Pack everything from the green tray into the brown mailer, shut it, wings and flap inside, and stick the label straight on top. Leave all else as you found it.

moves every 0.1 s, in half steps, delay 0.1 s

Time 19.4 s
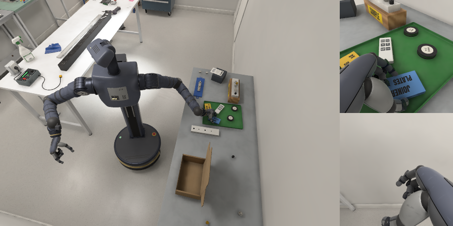C554 R338770364556577469452500412047t515504624i515589626m506543575r490540566l479539560e281759465 L592816464549583473451500413030t515485624i515423625m506456571r490460563l479461557e513771523

Lm500500497l501500498
Lm500500497r500500497l500500498
hold
Lm501500497r500499497l500500498
L500498500
L500490500m500500497r500499498l500499498
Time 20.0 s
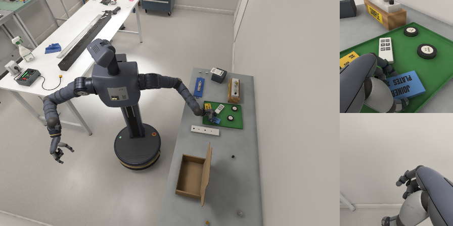C554 R338770364556577469452500412047t515504624i515589626m506543575r490540566l479539560e281759465 L592816464549583473451500413030t515484624i515423625m506456566r490459559l479460553e513771523

L500478500
L496458495e511486504
L490438485m500499499r500499499l500499499e518482501
L481430470500504500500e520484493
L471430455500508500500e522488487
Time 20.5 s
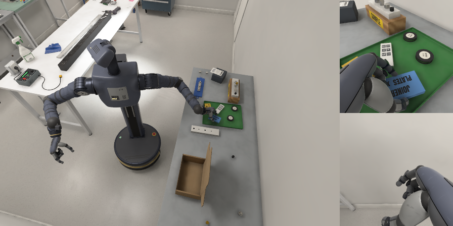C554 R338770364556577469452500412047t515504624i515589626m506543575r490540566l479539560e280759465 L590805462549583473451500413030t515484624i515423625m506456563r490458557l478459551e516767523

L461442440500516500500t501482497m500499499r499499499e522490483
L453456426502524501500e524492479
L449472418501530503500e525492478
L448480415499532502500e525490478
L447486417500534500500e524490475
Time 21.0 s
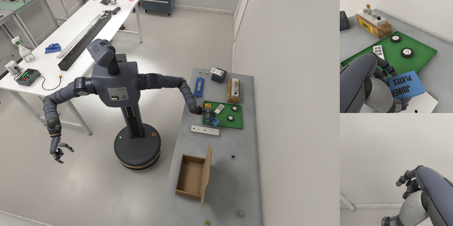C554 R338770364556577469452500412047t515504624i515589626m506543575r490540566l479539560e281759465 L578793443542583464434500425031t515484624i515423625m506455562r489457556l478458551e523765517

L445488416500534500500e526490471
L446488414499534502500e529490466
L447488413499536502500e530488462
L449488414500536500500e532484458
L449488414498534499500e533480452
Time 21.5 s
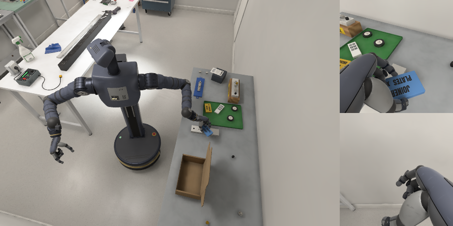C554 R338770364556577469452500412047t515504624i515589626m506543575r490540566l479539560e281759465 L562789419528583452414500450031t515484624i515423625m506455562r489457556l478458551e531761507

L453490411497534501500e533478445
L454492410499534502500e531478440
L458494407500532500500e529478436
L461494405500532500500e522482432
L467496403499532502500e511496430
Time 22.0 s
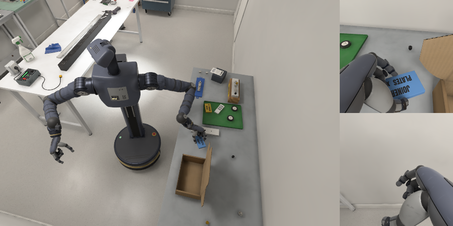C554 R338770363556577469452500412047t515504624i515589626m506543575r490540566l479539560e281759465 L549787394513583446402501478031t515484624i515423625m506455562r489457556l478458551e540755489

L470500403499530502500e501514431
L473502400499530502500
L474502399499528502500
L476504400499528502500
L477510402497526501500
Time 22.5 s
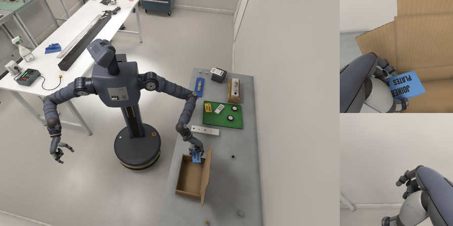C554 R338770364556577469452500412047t515504624i515589626m506543575r490540566l479539560e280759465 L541788367497583445400500506031t515484624i515423625m506455562r489457556l478458551e537762470

L479522411498522499500
L481534419498516499500e470524440
L485546431499510502500
L487556443499506502500t500482497i503518497
L490564454
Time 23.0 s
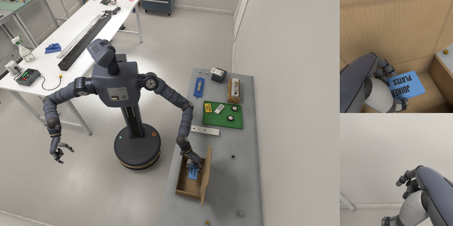C554 R338770363556577469452500412047t515504624i515589626m506543575r490540566l479539560e281759465 L535796345488583446402500522031t515484624i515423625m506455562r489457556l478458551e528769454

L491566460
L493562465
L493556473
L496542484
L495530492
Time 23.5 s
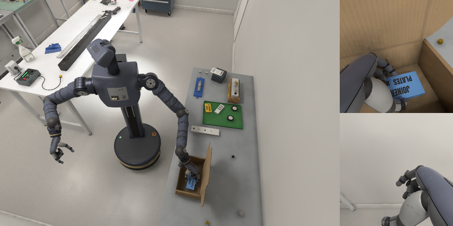C554 R338770363556577469452500412047t515504624i515589626m506543575r490540566l479539560e281759465 L533813335487583446403500522030t513484624i516423626m506455562r489457556l478458551e520775448

L498518496t503482497
L498512499
hold
hold
hold
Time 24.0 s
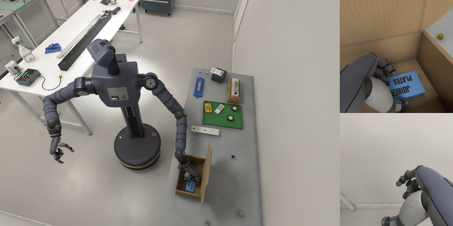C554 R338770364556577469452500412047t515504624i515589626m506543575r490540566l479539560e281759465 L533816334487583446403500522030t514484624i516423626m506455562r489457556l478458551e519776447

L502502501t501491499i500509499
L501502503t499500500i500500501
L502500504t500502500i500498500
L502500504t499503500i500498500
Lt500504500i500497500
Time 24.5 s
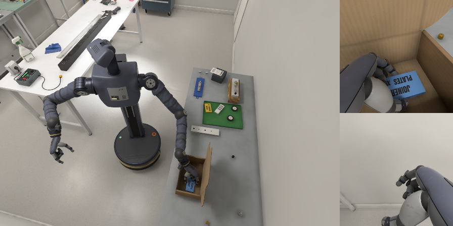C554 R338770364556577469452500412047t515504624i515589626m506543575r490540566l479539560e280759465 L533816335487583446402500522033t514486624i516421626m506455562r489457556l478458551e519776448

L500496500t500508500i500493500m500501503r500501502l500501501
L497490501t500510500i499493500m500501506r501503503l500500503
L498478503t501506500r500502506l500501503e512490503
L497460512t501502500m500500506r500501504l501502506
L500444523500502500500m500500506r500500503
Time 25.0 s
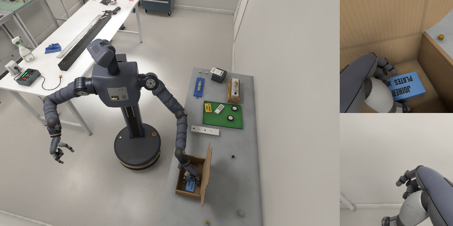C554 R338770363556577469452500412047t515504624i515589626m506543575r490540566l479539560e280759465 L533813335488583446402500522046t514495624i515413626m506456568r490460560l478459554e521774449

L503430539r500500502l501500503
L505422550t500499500m500501503r500500502l501500502
L510424562503500499500r500500502e545464545
L514434571505498499500m500500501r500500502e548456552
L516452582507498500500r500500502l500500501
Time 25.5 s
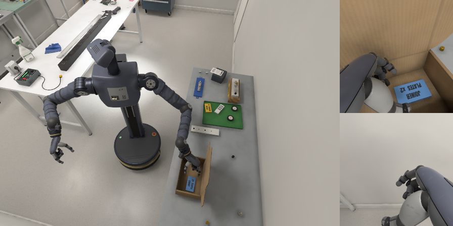C554 R338770363556577469452500412047t515504624i515589626m506543575r490540566l479539560e280759465 L535793349488584446403501522045t515494624i515413626m506457574r490460564l479461559e532766460

L520470591512498500500r500500502
L523482598514496499500
L524490596513496498500
L519496581511498497500
L515498565510498499500e526422546
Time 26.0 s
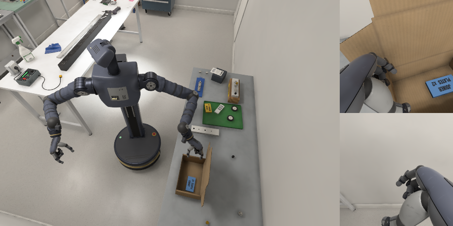C554 R338770364556577469452500412047t515504624i515589626m506543575r490540566l479539560e280759465 L540787374491589455402500519045t515494624i515413626m506456574r490460566l479461559e543750480

L514498555509496501500e524414538
L512498554507498500500e509452540
L512500558507498500500e488520556
L517500566507498500500e474554564
L523498574505496499500e466554573
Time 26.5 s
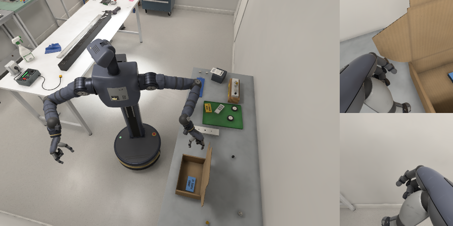C554 R338770363556577469452500412047t515504624i515589626m506543575r490540566l479539560e280759465 L544787390493592461402499517045t515494624i515413626m506456574r490460566l479461559e543746494

L528498586505496499500
L530500595505496499500
L532502598501496498500
L534502599499494497500e432528595
L535502598498494499500e424530585
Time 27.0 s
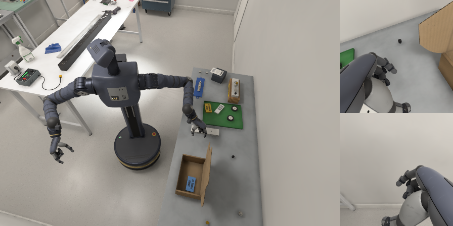C554 R338770363556577469452500412047t515504624i515589626m506543575r490540566l479539560e280759465 L552787415495593463401500514045t515494624i515413626m506456574r490460566l479461559e527758519

L536502596496496500500e409544571
L536504596493496500500e399554556
L537504599493494500500e401550541
L538504597493494500500e412538531
L536504596493496500500e425516532
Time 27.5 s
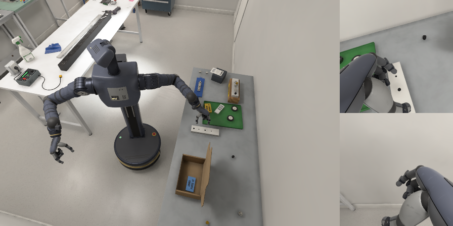C554 R338770364556577469452500412047t515504624i515589626m506543575r490540566l479539560e280759465 L562787442497591458400500509045t515494624i515413626m506456574r490460566l479461559e501770533

L538504597493496500500e432518520
L538504597495494501500e444514516
L536504596493494500500e453512509
L537504599494496499500e461514503
L538504597494496499500e471506506
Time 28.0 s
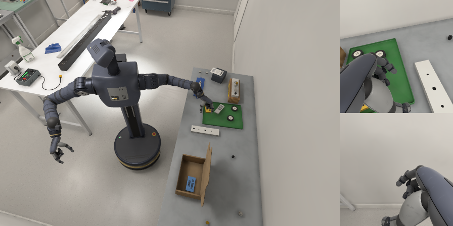C554 R338770364556577469452500412047t515504624i515589626m506543575r490540566l479539560e280759465 L573788468498588452400500505045t515494624i515413626m506456574r490460566l479461559e486774537

L536506596493494500500
L536506596493494500500
L535508593495496501500
L536516584495496501500
L531532565496496500500
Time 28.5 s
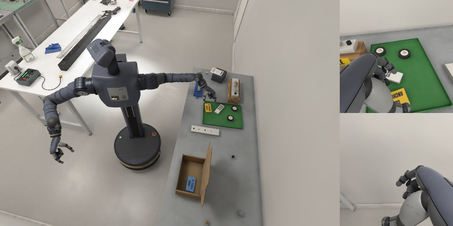C554 R338770364556577469452500412047t515504624i515589626m506543575r490540566l479539560e280759465 L583790494500584446400500501045t515494624i515413626m506456574r490460566l479461559e484771541

L521550536496496500500
L512552512
L505542496
L502526492
hold
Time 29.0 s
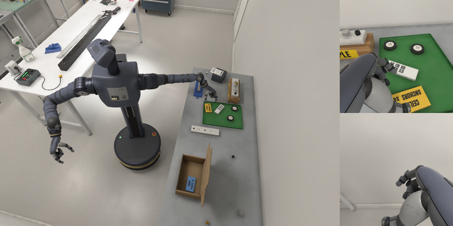C554 R338770364556577469452500412047t515504624i515589626m506543575r490540566l479539560e280759465 L587801500501583444400500499045t515494624i515413626m506456574r490460566l479461559e484775538

hold
hold
L496510495
L493520489
L490528482
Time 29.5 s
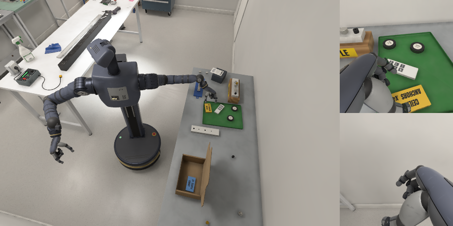C554 R338770364556577469452500412047t515504624i515589626m506543575r490540566l479539560e280759465 L586804499501583444400500498045t515494624i515413626m506456574r490460566l479461559e483776537

L489534479
L490536485
L493530491
L498522496
L501514498
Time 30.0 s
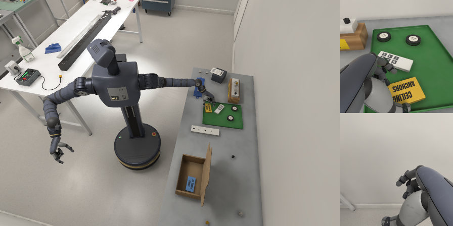C554 R338770364556577469452500412047t515504624i515589626m506543575r490540566l479539560e280759465 L584812495501583444400500498045t515494624i515413626m506456574r490460566l479461559e481779534

L507506500
L514502499
L518500501
L518500501
L518500501
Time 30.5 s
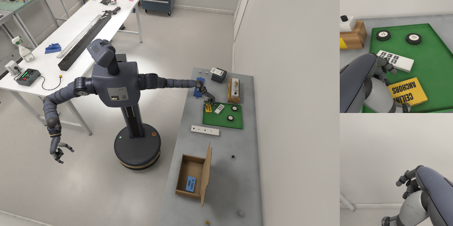C554 R338770364556577469452500412047t515504624i515589626m506543575r490540566l479539560e280759465 L587813495501583444400500499045t515494624i515413626m506456574r490460566l479461559e484779533

L516498500
hold
L500500500
L488496500
L481492500
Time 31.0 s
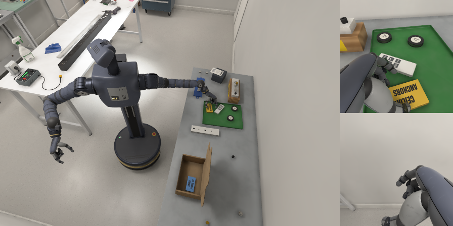C554 R338770364556577469452500412047t515504624i515589626m506543575r490540566l479539560e280759465 L589813495501583444400500499045t515494624i515413626m506456574r490460566l479461559e485779533

L486494501
hold
hold
hold
hold
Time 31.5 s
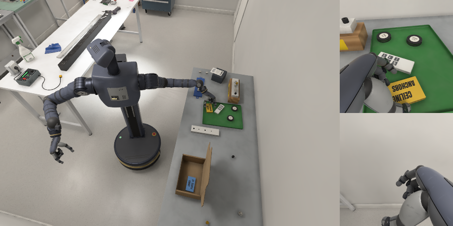C554 R338770364556577469452500412047t515504624i515589626m506543575r490540566l479539560e280759465 L587812495501583444400500498045t515494624i515413626m506456574r490460566l479461559e483779534

L499500497i500498499
L499500495500502500500t500495500i500503500m500500499
L497502489t500499500i500500499m500501500
L497502486
L496504488t500502500i500499500m500500501
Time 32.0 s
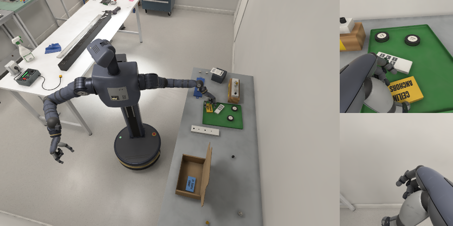C554 R338770364556577469452500412047t515504624i515589626m506543575r490540566l479539560e280759465 L587812493500583444400500499042t515492624i515413625m506457574r490460566l479461559e483779533

L494508490
L497512493
L499514497
L500512500
L500508500
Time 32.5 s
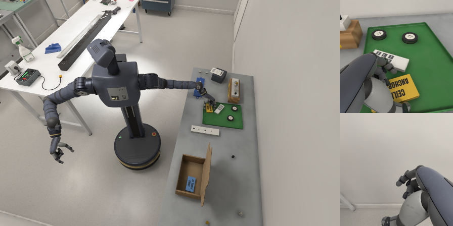C554 R338770364556577469452500412047t515504624i515589626m506543575r490540566l479539560e280759465 L586815492500583444400500499044t515493624i515413626m506456575r490460566l479461559e483781532

hold
hold
hold
Lt500495500i500505500
hold
hold
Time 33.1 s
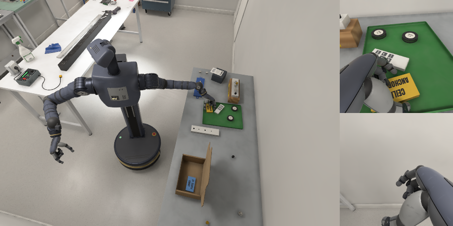C554 R338770364556577469452500412047t515504624i515589626m506543575r490540566l479539560e280759465 L586816492500583444400500499039t515490624i515417626m506456575r490460566l479461559e483781532

Lt500496500i500505500
Li500505500
Lt500497500i500505500
Lt500496500i500505500
Lt500501500i500501500
Lt500494499i500506499m500500499r500500499l500500499
Lt501487499i501513498m500500497r500500497l500500497
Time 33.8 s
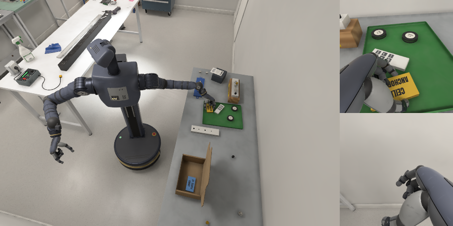C554 R338770364556577469452500412047t515504624i515589626m506543575r490540566l479539560e280759465 L586816492500583444400500499033t515487624i515422626m506456575r490460566l479461559e483781532

Lt502482498i502517497l501500497
Lt501483498m500500497r500500497
Lt501481497i502518497m500500497r500500497l501499498
Lt501482497m500500497l501500498
Lm500500497r500500497l500500498
Lm500500497r500500497l500500498
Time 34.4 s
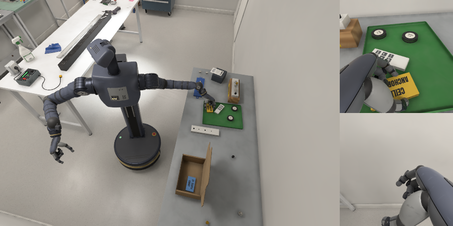C554 R338770364556577469452500412047t515504624i515589626m506543575r490540566l479539560e280759465 L586816492500583444400500499030t515485624i515424625m506456568r490460560l479460555e483781532

hold
Lm500500497r500499497l500499498
hold
L500494500m500500497l500499498
L500486500
L499468495m500499498r500499499l500499499
L496446488
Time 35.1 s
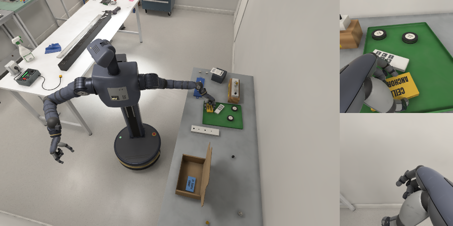C554 R338770364556577469452500412047t515504624i515589626m506543575r490540566l479539560e280759465 L586813492500583444400500499030t515485624i515424625m506456564r490459557l478459551e483780533

L490432473
L482428452500502500500r499498499
L478436431
L473454416500504500500
L468472404500506500500
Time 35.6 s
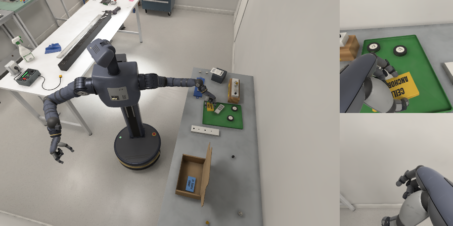C554 R338770364556577469452500412047t515504624i515589626m506543575r490540566l479539560e280759465 L582796479500583444400500500030t515485624i515424625m506455563r490457556l478458551e485778534

L465486398
L464492397499506502500
L465494398499506502500
L465494398500506500500
L465494398500506500500
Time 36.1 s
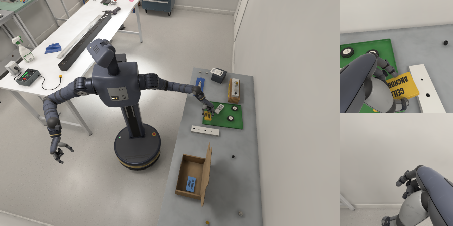C554 R338770364556577469452500412047t515504624i515589626m506543575r490540566l479539560e280759465 L572793452497583444400500505030t515485624i515424625m506455563r490457556l478458551e490784525

L465494398500506500500
L465496398500506500500
L465496395500506500500
L465494395
L465494398498504499500
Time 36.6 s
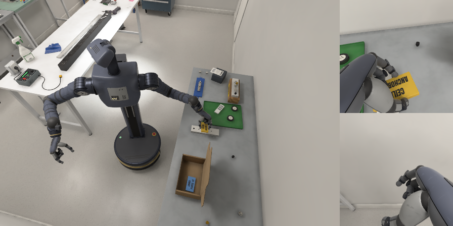C554 R338770364556577469452500412047t515504624i515589626m506543575r490540566l479539560e280759465 L562792423494583445401500510030t515485624i515424625m506455563r490457556l478458551e499790509

L465494398498506499500
L465494398500506500500
L465494398500506500500
L465496398500506500500
L464496400499506502500
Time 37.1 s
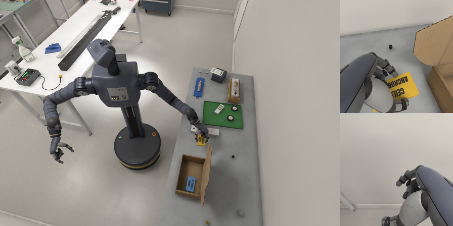C554 R338770364556577469452500412047t515504624i515589626m506543575r490540566l479539560e280759465 L552790395492583445401500515030t515485624i515424625m506455563r490457556l478458551e506792488

L465494398500506500500
L464494397500504500500e512492414
L464494397500504500500
L464496400500506500500
L467502403
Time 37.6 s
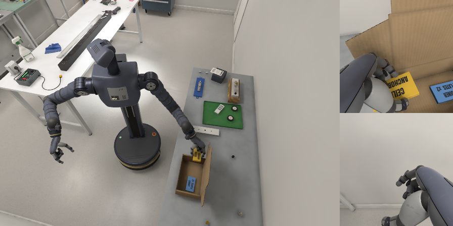C554 R338770363556577469452500412047t515504624i515589626m506543575r490540566l479539560e281759465 L542789366489583446402500520030t515485624i515424625m506455563r490457556l478458551e508790463

L469512407497504501500
L474526415
L481540426500502500500
L485550435
L489558444
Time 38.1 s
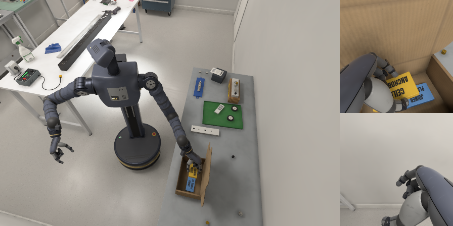C554 R338770363556577469452500412047t515504624i515589626m506543575r490540566l479539560e281759465 L535796343487583446403500522030t515485624i515424625m506455563r490457556l478458551e502788447

L489560452e484498476
L491556460
L496546472
L498536485
L500526493
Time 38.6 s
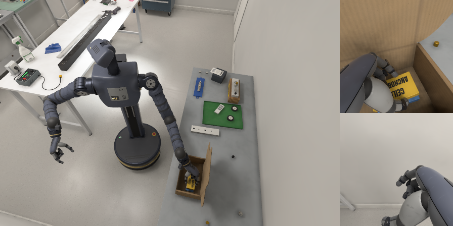C554 R338770363556577469452500412047t515504624i515589626m506543575r490540566l479539560e280759465 L533810331487583446403500523030t515485624i515424625m506455563r490457556l478458551e498787441

L499516497
L500508500
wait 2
Lt501491499i501509499
L501504503t499500500i500501500
L500504504t500502500i500498500
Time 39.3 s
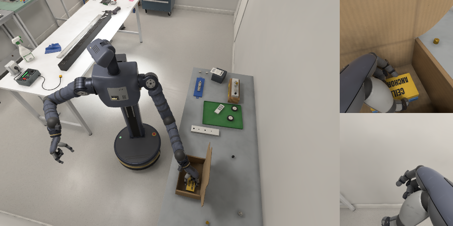C554 R338770364556577469452500412047t515504624i515589626m506543575r490540566l479539560e280759465 L533812331488583446403500522031t515485624i516423626m506455563r490457556l478458551e497788441

Lt500503500i500497500
L501502503t500503500i500497500
L499496502t500507500i500492500m500501503r500501502l500501501
L499486502t500514500i500485500m500500506r501503503l500500503
L497476505t500518500i500481500m500500506r500502506l500501504
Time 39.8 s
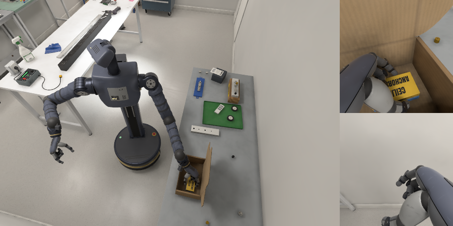C554 R338770363556577469452500412047t515504624i515589626m506543575r490540566l479539560e280759465 L533812332487583446403500522044t515493625i515413626m506456566r490458557l478459552e498788441

L499460518t500513500m500500506r500501504l501503504
L501446533m500501505r500500503l501502505
L506434552m500501504r500500502
L509430566500500500500m500500503r500500502e528504542
L514434578500498500500r500500502l500500502e530504551
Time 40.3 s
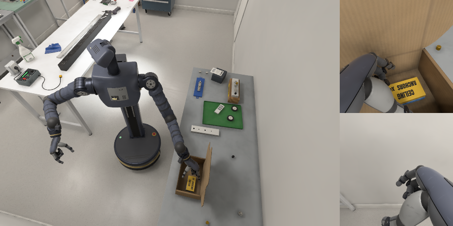C554 R338770363556577469452500412047t515504624i515589626m506543575r490540566l479539560e280759465 L534797342488583445402500522064t515507625i515400625m506457573r490460563l478461558e502789448

L518446587500496500500m500500501r500500502
L520464596500496500500r500500502
L521478601502494501500r500500502
L524488605502492501500
L524496605500490500500e505510585
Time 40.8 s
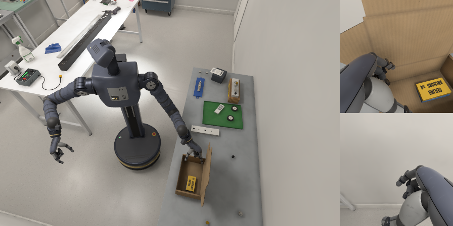C554 R338770363556577469452500412047t515504624i515589626m506543575r490540566l479539560e280759465 L539787369491583445401500517064t515507625i515400625m506456574r490460565l478461560e506792466

L525498606500490500500e502506587
L528498605502490501500e494504585
L532498603502490501500e489500582
L536500600500490500500
L542500597500490500500
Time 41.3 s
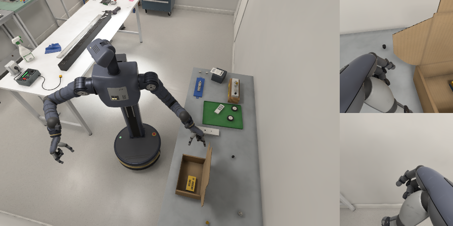C554 R338770364556577469452500412047t515504624i515589626m506543575r490540566l479539560e281759465 L547787397496583444400500507064t515507625i515400625m506456574r490460566l478461560e504793490

L550500595502488501500
L558502590502488501500
L563504586501488498500
L569502580501488498500e494488545
L572502578500486500500e503486539
